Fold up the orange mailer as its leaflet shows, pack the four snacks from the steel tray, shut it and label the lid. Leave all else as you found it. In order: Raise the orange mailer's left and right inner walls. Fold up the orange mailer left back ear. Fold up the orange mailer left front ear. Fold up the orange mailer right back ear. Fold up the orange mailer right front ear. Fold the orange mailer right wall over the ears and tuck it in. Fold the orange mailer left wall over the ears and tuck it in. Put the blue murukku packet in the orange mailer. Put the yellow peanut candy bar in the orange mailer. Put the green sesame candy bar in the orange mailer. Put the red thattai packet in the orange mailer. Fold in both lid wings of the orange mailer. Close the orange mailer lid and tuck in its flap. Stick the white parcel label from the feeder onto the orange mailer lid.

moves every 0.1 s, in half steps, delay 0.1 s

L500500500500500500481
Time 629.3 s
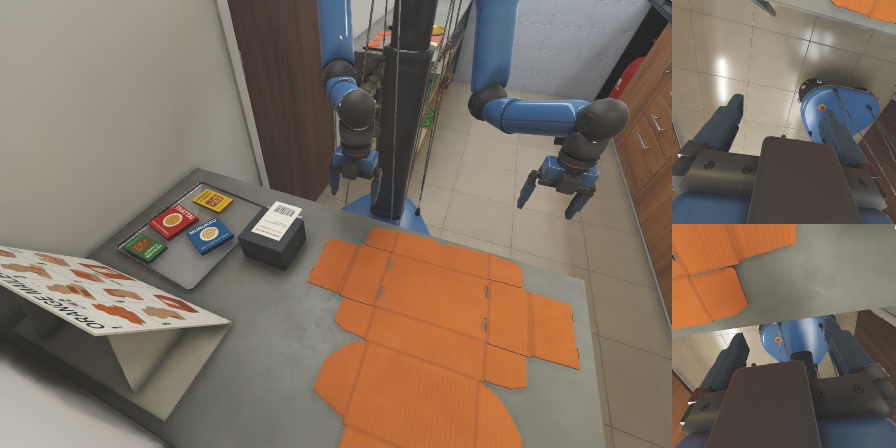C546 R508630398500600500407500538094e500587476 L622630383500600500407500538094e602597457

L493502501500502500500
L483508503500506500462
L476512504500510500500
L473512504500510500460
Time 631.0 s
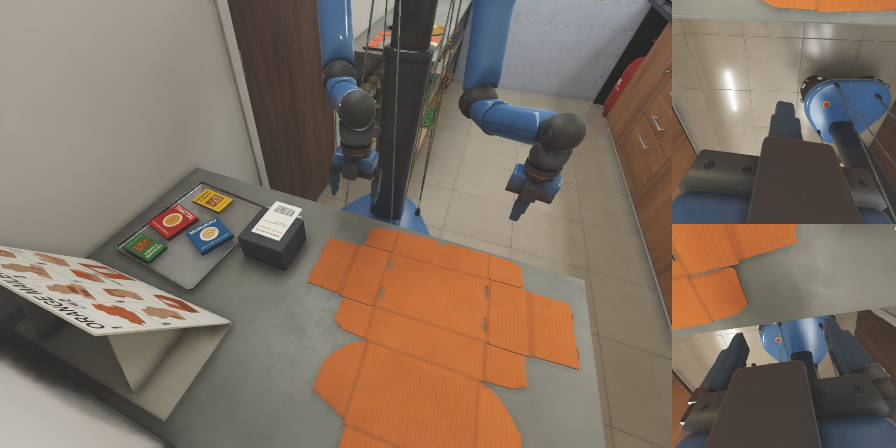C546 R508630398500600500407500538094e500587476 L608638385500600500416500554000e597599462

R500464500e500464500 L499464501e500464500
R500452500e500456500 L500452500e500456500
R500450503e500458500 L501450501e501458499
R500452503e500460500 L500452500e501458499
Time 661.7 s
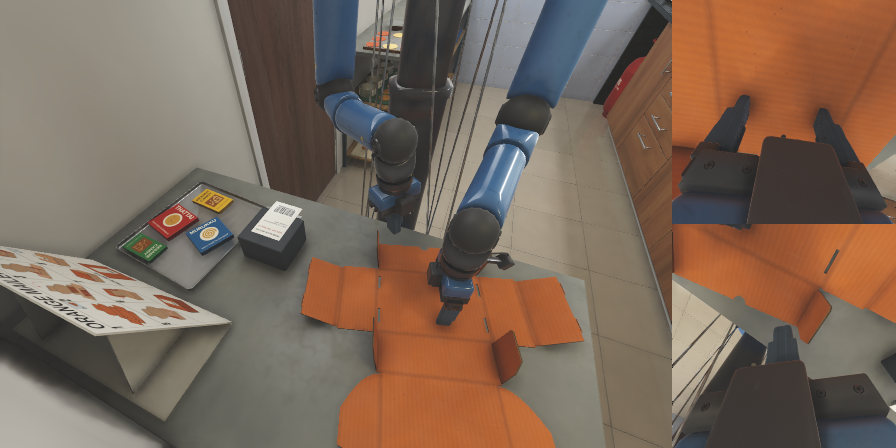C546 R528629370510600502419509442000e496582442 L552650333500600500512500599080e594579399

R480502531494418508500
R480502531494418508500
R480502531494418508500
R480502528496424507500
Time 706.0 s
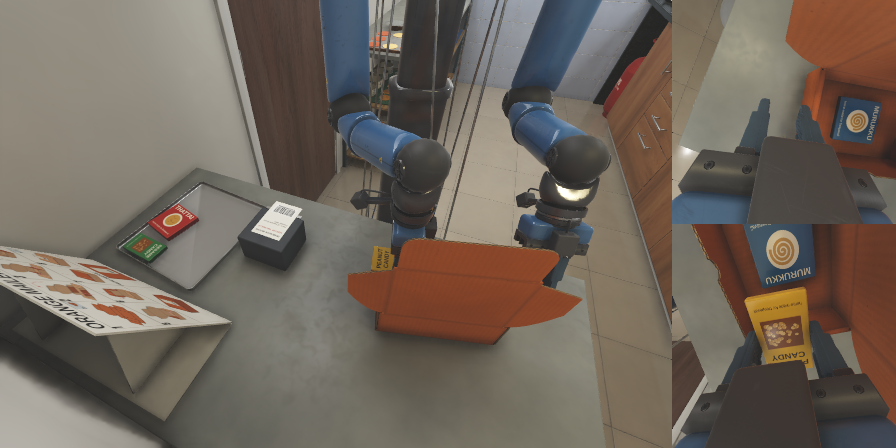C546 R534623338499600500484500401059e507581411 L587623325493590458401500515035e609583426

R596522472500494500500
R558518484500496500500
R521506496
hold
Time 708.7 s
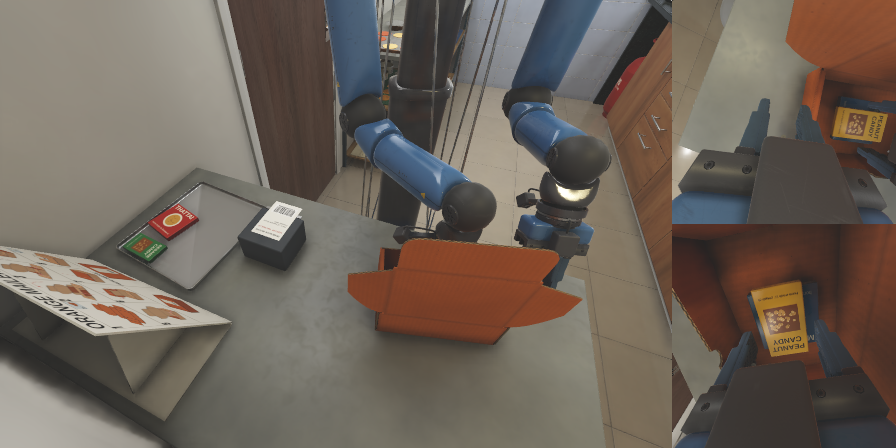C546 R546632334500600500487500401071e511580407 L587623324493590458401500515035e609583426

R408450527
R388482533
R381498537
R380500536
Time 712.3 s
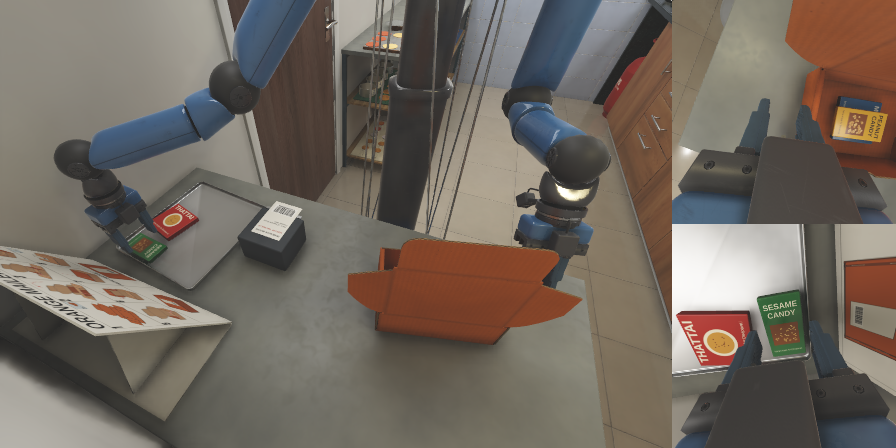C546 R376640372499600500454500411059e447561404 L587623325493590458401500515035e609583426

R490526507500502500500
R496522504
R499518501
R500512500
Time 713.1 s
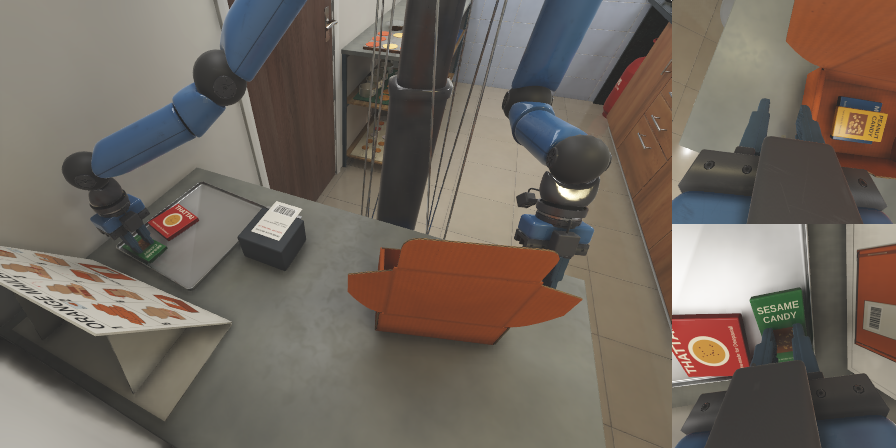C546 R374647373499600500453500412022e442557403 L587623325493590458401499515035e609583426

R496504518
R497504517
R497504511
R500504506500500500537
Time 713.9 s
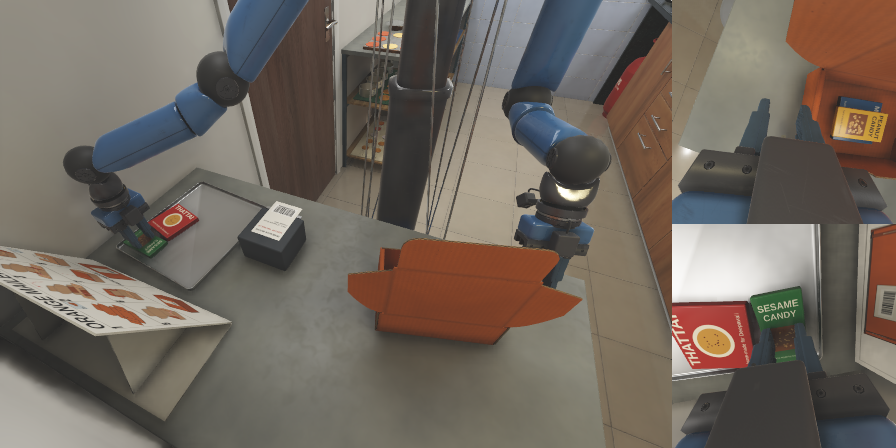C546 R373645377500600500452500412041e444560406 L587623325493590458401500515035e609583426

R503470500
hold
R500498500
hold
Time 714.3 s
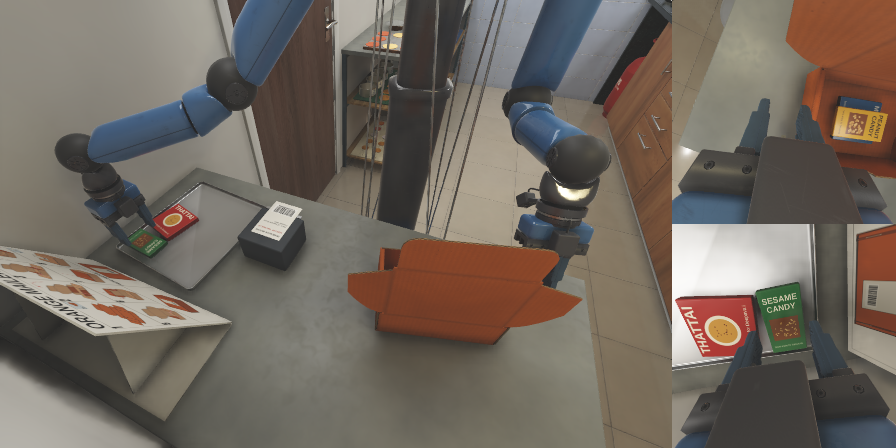C546 R374639377499600500452500412059e446561406 L587623325493590458401500515035e609583426

R506500497500504500500 L503500506
R540500486500524500500 L516500535
R578500473500546500500 L528500568
R599498469500556500500 L535500583
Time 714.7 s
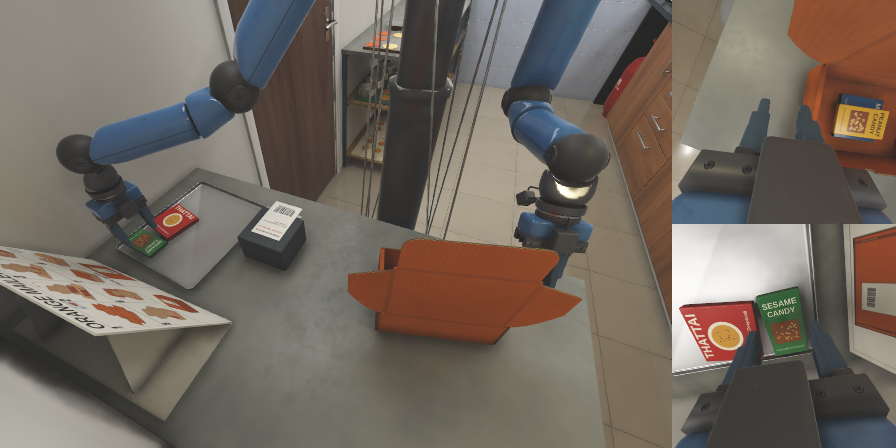C546 R379640375500600500442500419059e454567407 L588623330494590458401500515035e611582434

R600498470500558500500 L537498585
R598500467500556500500 L535500583
R596502466499556499500 L533500581
R593502466499558499500 L533500581
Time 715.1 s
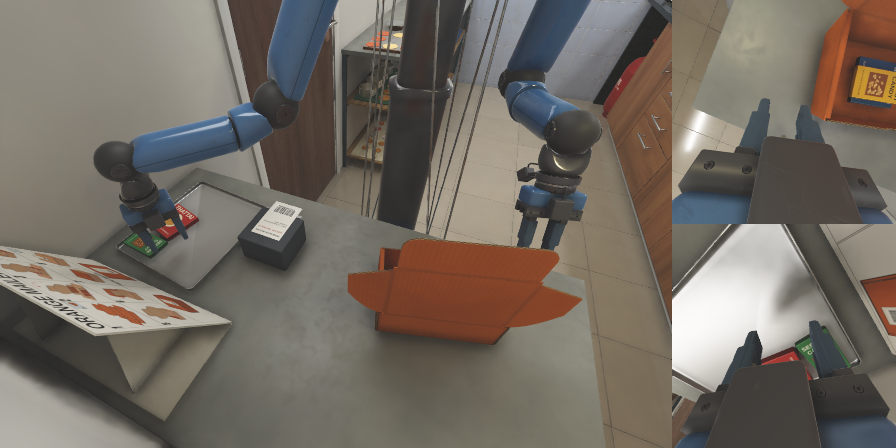C546 R401639368499600500413499451059e471576410 L597623349493590458401499515035e613577454

R588502469501554499500 L530500575
R555500482501532499500 L518500547
R518500496499510499500
hold
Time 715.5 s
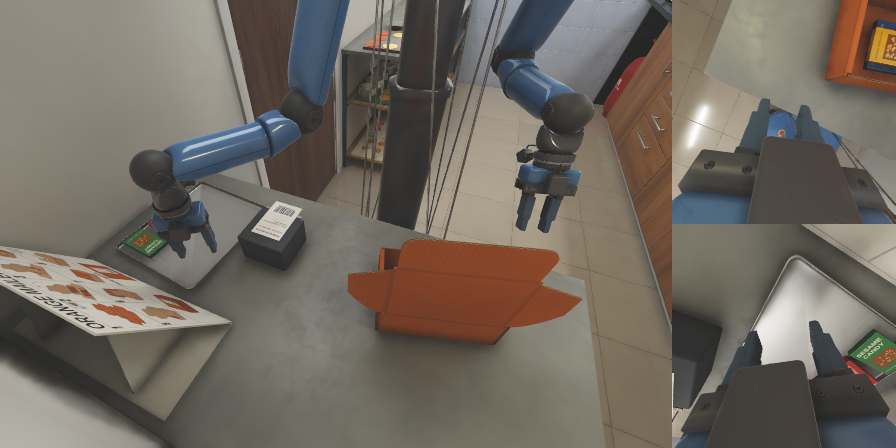C546 R416639363500600501402500480059e479579412 L602623361493590458401500515035e612571466

hold
R499500499
hold
B500497495
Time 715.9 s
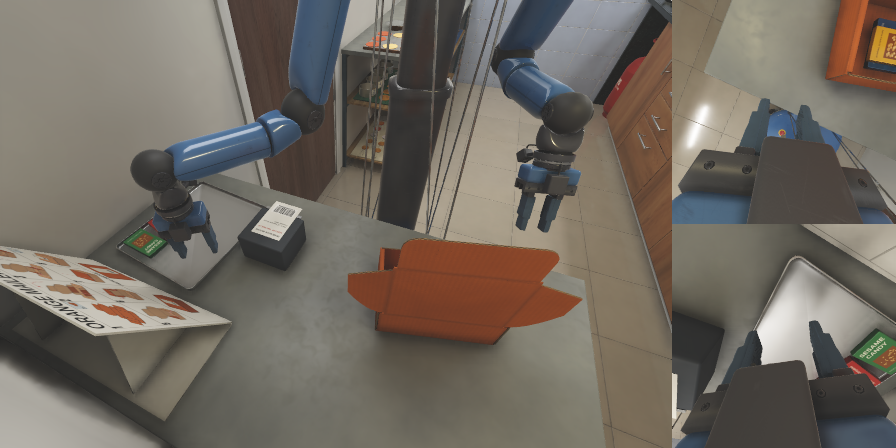C546 R416640363500600500402500480059e479579412 L601623361493590458401500515035e612572466

B498490481
B495481464
B493473450
L490496504 B493469444
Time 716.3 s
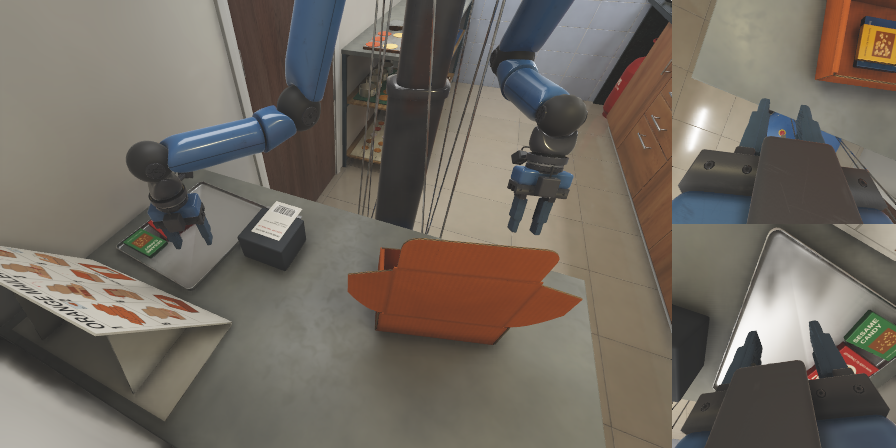C546 R406639375499600501401499487059e469579422 L591623359489590459403499522035e606572462

B493470447
B494477458
B497487475
hold
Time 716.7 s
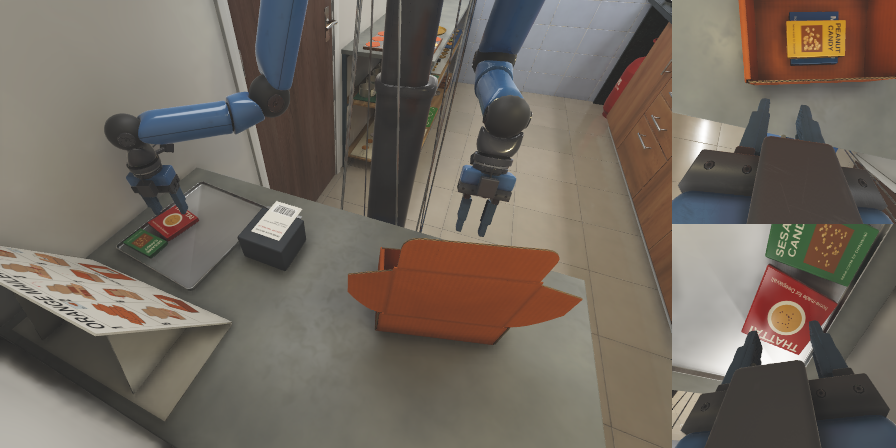C546 R383641403501600500400501502059e456579437 L563622360485590460407501536035e598572459

hold
hold
hold
hold
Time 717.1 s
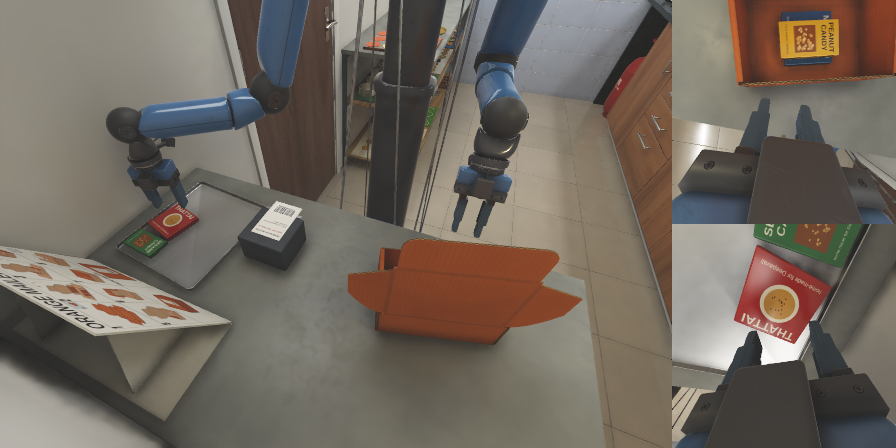C546 R386639402500600500400500502059e457579436 L566623359484590461407499537035e599571459

hold
hold
hold
hold
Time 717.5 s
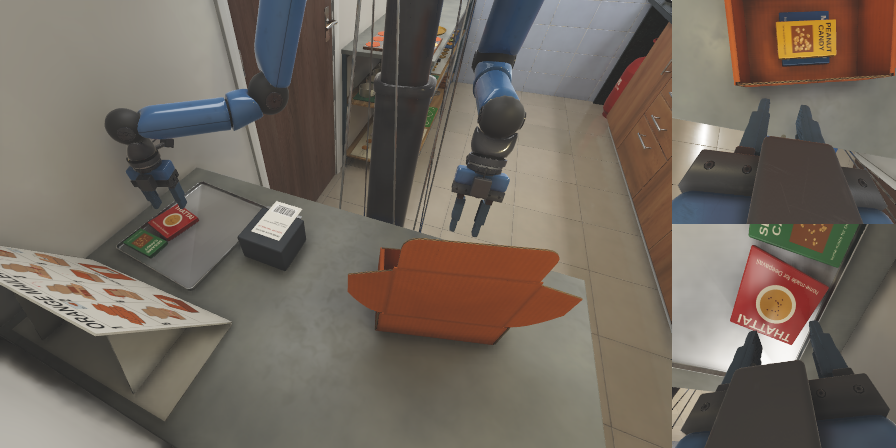C546 R384640403500600500400500502059e457579436 L564622360484590460407500537035e598572459

hold
R493500490500526500500
R484502482500550500500
R483500477500558500500
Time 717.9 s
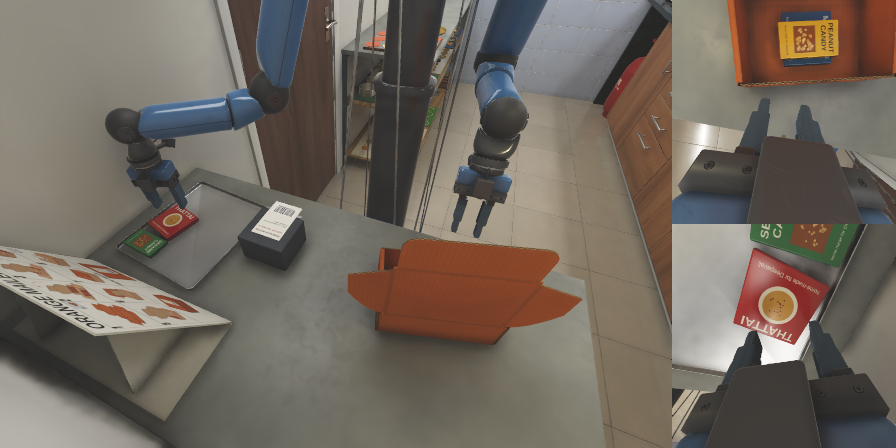C546 R384639401500600500401500516059e455578435 L565623359484590460407499537035e598571459

R486500477500560500500
R487498476500560500500
R489498477500558500500
R486498477500558500500
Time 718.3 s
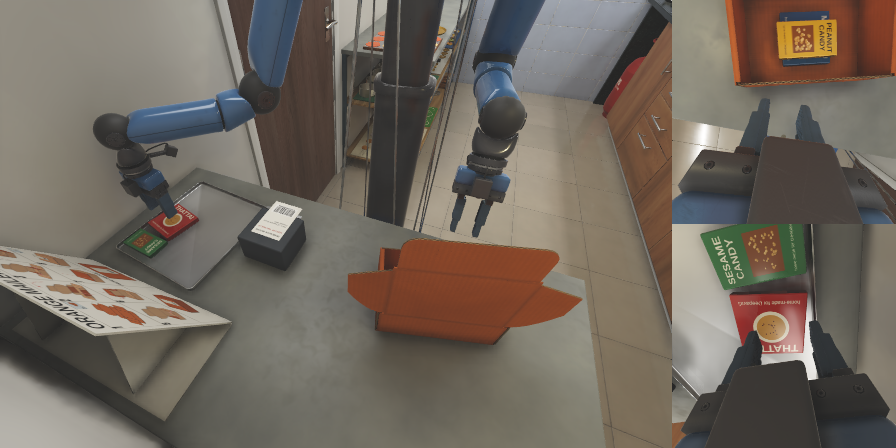C546 R380640396500600500418500558059e451576432 L565623359484590460407500537035e598572459

R486500477500558500500
R484500476499560501500
R486500477500560500500
R486498477500560500500
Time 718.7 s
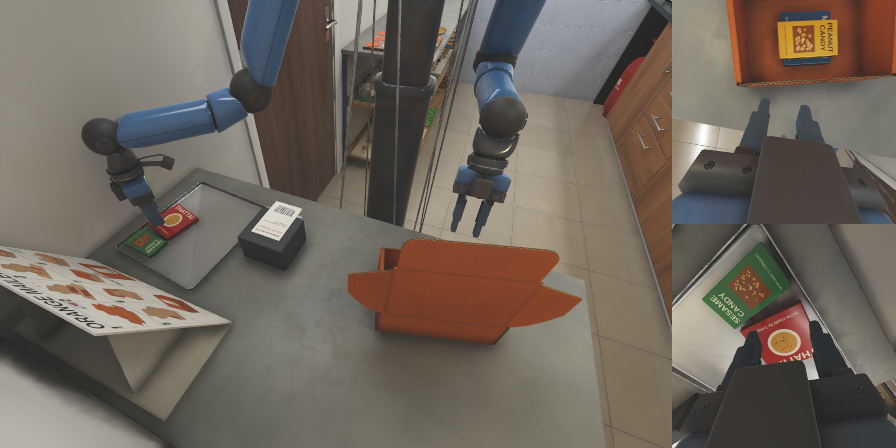C546 R377640391500600500452500588059e446574428 L565623359484590460407500537035e598572459

R486498477500558500500
R486498477499558501500
R487500479499560501500
R486500477500560500500
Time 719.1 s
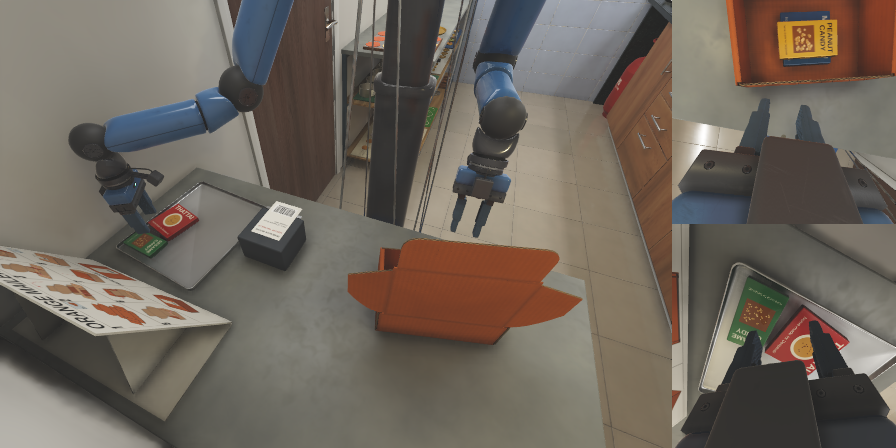C546 R374639386500600500495500600059e442571425 L565623359484590460407500537035e598572459

R486500477500558500500
R486498477500558500500
R486498480500556500500
R490498487500534500500
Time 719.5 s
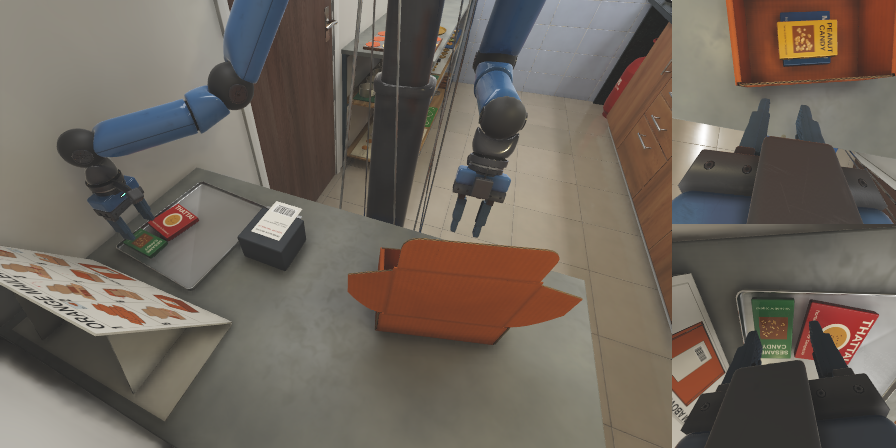C546 R371639381500600500539500592059e438567421 L565623359484590460407500537035e598571459

hold
hold
R501500501499500501500
hold
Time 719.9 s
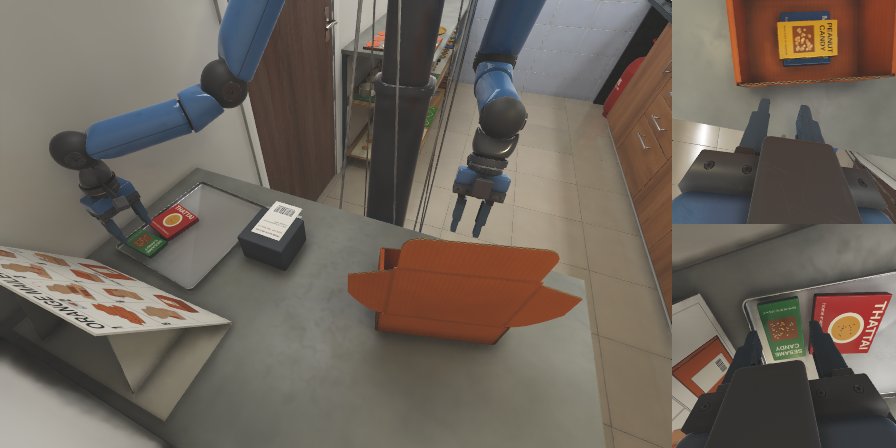C546 R370639380500600500548500588059e437567421 L565623359484590460407500537035e598572459

hold
hold
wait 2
R499500501
hold
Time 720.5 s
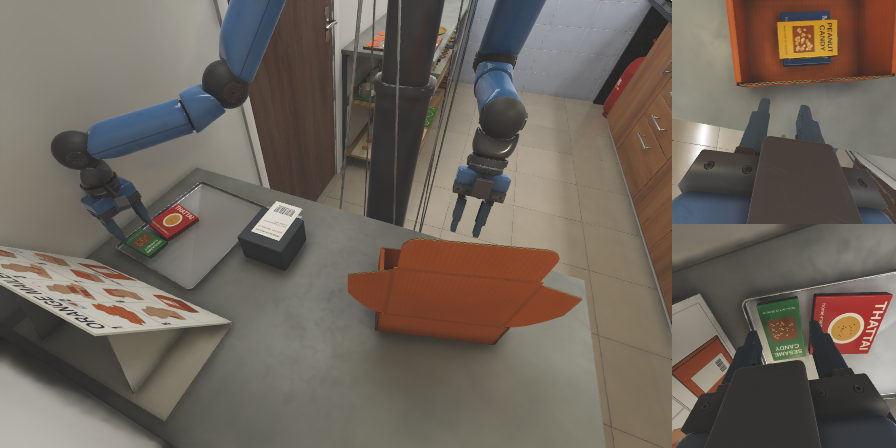C546 R370640380500600500548500588059e438567421 L565623359484590460407500537035e598572459

hold
hold
R501516496
R503534492501498499500
R501540493
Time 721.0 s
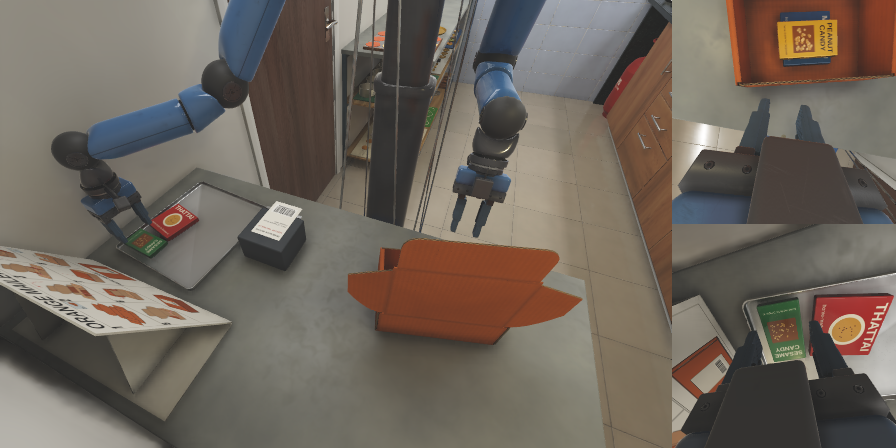C546 R370642379500600500548500588059e436566420 L565623359484590460407500537035e598572459

R499536496500500500497
R501524499
R500510500
hold
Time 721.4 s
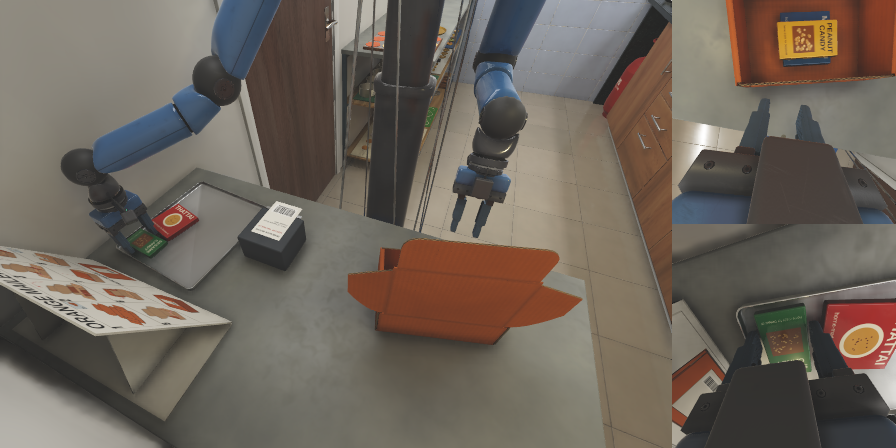C546 R370649379500600500547499588059e434564418 L565623359484590460407500537035e598571459

hold
R500498500500498500497
hold
R500500500500500500497
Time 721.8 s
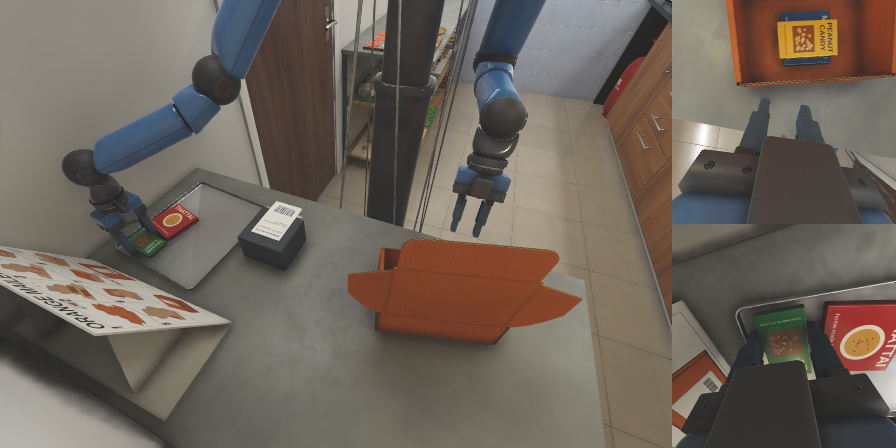C546 R370649379500600500547499589055e434564418 L565623359484590460407500537035e598572459

hold
hold
R500496500
R500492500
R500482500
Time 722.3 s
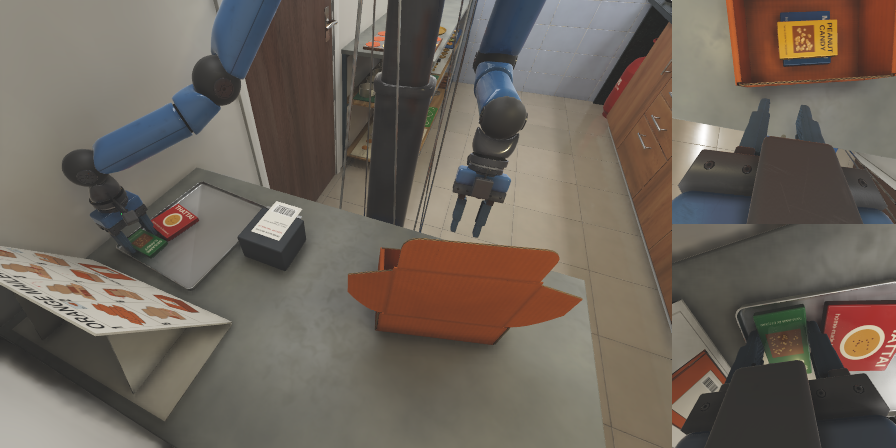C546 R370648379500600500547500588054e434564418 L565623359484590460407500537035e598572459

R501472501
R500454500
R501446499
R501464499
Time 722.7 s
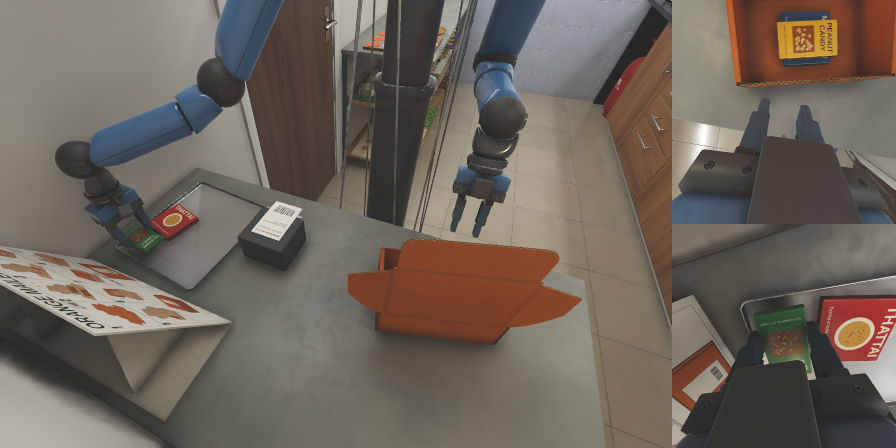C546 R370641379500600500547500588054e437567420 L565623359484590460407500537035e598572459

R500488500
hold
hold
R507448499
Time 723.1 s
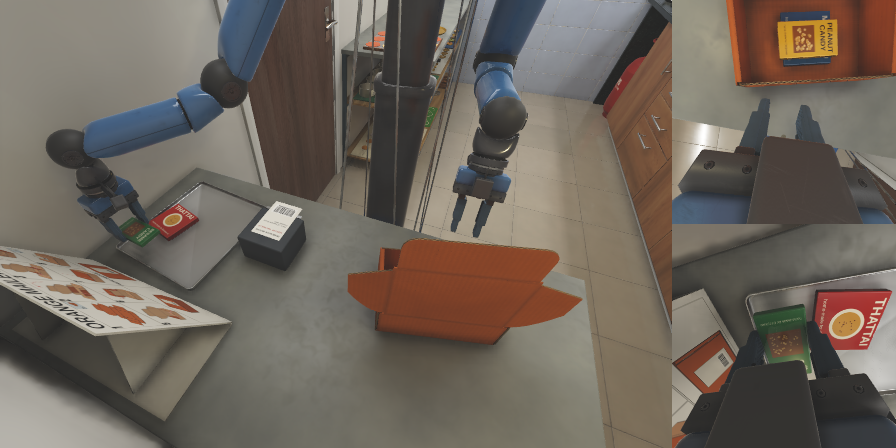C546 R370638379500600500547500588054e437567420 L565623359484590460407500537035e598572459

R521402496
R562420486500496500500
R602462477500494500500
R622486472500494500500
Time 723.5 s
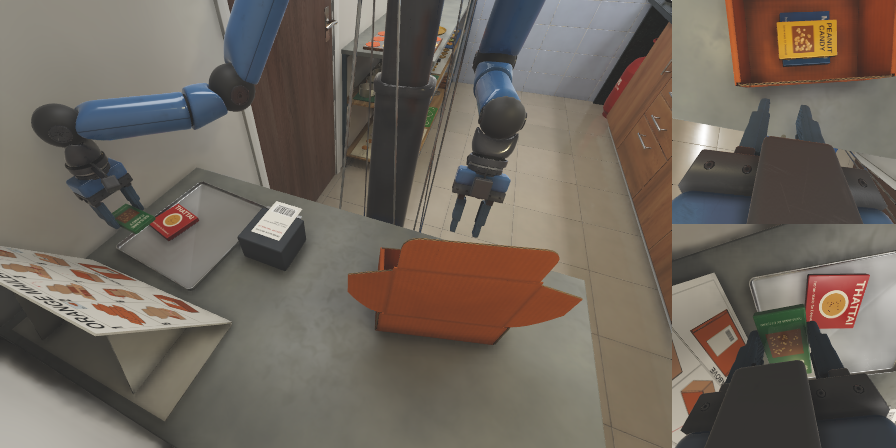C546 R379623376500600500545500589054e447573422 L565623359484590460407500537035e598572459

R624496472501494499500
R624502472500494497500
R623502470499494499500
R623500470500492500500
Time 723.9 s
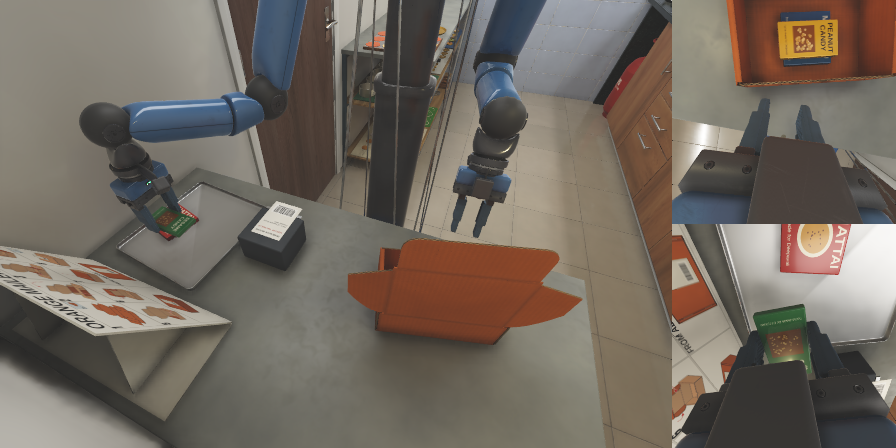C546 R406622370500600500541500591054e463579427 L565623359484590460407500537035e598572459

R624500472501492499500
R624500472500494497500
R624500472499494499500
R624500472499494499500
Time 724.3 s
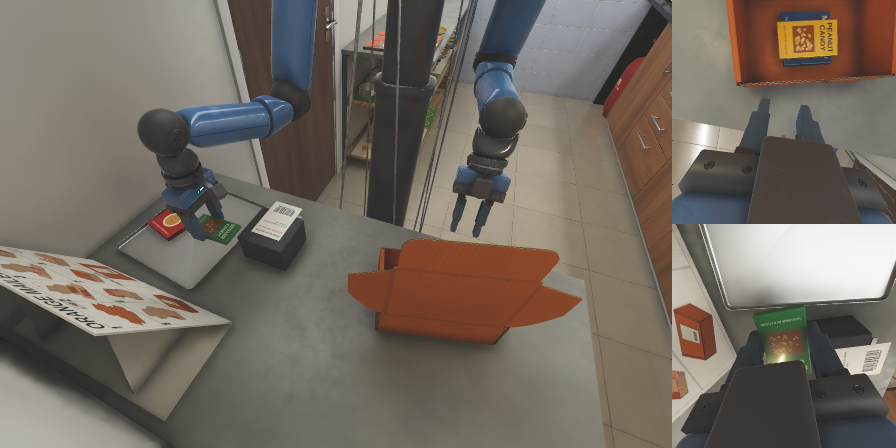C546 R433622364500600500536500593054e473581432 L565623359484590460407500537035e598572459

R624500472500494497500
R624500472501492499500
R626502470500492500500
R624502469499494499500
